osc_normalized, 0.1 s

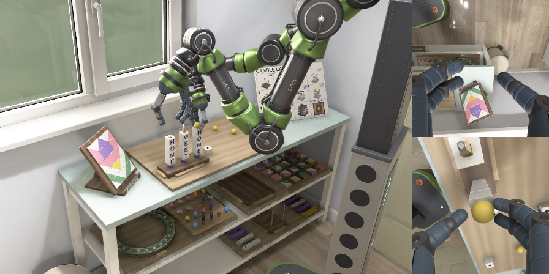R 608 -27 206, 3 -2 -100, 89 -45 3, 33, tips 0 -25 145, 12 24 146, -12 25 147. L 386 450 498, 6 4 -100, 39 92 6, 43, tips 0 30 146, 12 -30 146, -12 -29 146. Base. Camera -297 1341 1075, 46 -74 -49, -84 -55 3

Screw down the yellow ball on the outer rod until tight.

[0.003, 0.001, 0.005, -0.002, 0.002, -0.014, 0.54, 0.000, 0.019, 0.000, 0.000, -0.022, 0.001, 0.000, -0.028, 0.000, 0.000, 0.000, 0.000, 0.000, 0.000, 0.000, 0.32, 0.000, 0.000, 0.000, 0.000, 0.000, 0.000, 0.000, 0.000, 0.000, 0.000, 0.000, 0.000]
